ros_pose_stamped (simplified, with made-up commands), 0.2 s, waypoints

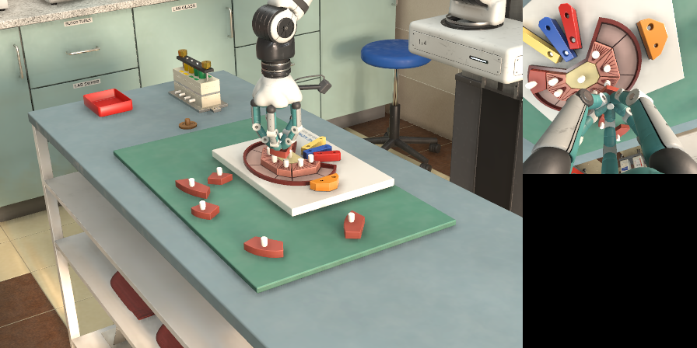R 630 31 947, 0 0 -100, 99 11 0, 8, tips 0 -12 146, 12 -4 145, 7 10 146, -7 10 146, -11 -3 145. Base. Camera 1436 1347 1586, -45 -79 -42, -86 52 -4
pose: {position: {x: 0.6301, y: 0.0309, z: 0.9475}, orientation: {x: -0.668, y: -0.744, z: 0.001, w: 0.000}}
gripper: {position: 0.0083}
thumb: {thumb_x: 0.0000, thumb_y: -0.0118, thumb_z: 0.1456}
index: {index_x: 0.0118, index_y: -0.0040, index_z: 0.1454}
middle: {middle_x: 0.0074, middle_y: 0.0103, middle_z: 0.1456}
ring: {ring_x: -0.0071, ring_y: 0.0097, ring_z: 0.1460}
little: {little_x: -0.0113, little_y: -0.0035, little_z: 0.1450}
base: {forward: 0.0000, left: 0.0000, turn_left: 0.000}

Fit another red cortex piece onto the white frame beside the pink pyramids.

pose: {position: {x: 0.6415, y: 0.0572, z: 0.9444}, orientation: {x: -0.583, y: -0.812, z: 0.002, w: 0.000}}
gripper: {position: 0.0000}
thumb: {thumb_x: 0.0000, thumb_y: -0.0078, thumb_z: 0.1435}
index: {index_x: 0.0062, index_y: -0.0024, index_z: 0.1425}
middle: {middle_x: 0.0042, middle_y: 0.0056, middle_z: 0.1427}
ring: {ring_x: -0.0032, ring_y: 0.0047, ring_z: 0.1429}
little: {little_x: -0.0067, little_y: -0.0021, little_z: 0.1424}
